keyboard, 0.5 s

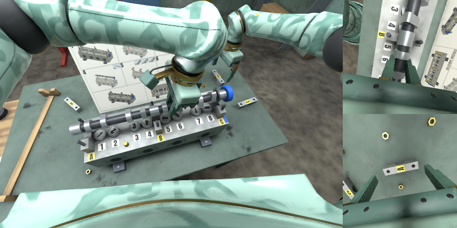R 227 459 482, 0 100 -1, -35 1 94, 108. L -1 339 211, -23 97 -5, -27 -1 96, 23. Base. Head -3 61. Camera 517, 0 87 48, 100 0 0

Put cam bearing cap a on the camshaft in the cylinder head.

R> f1 q1 L> d1 j1 x22
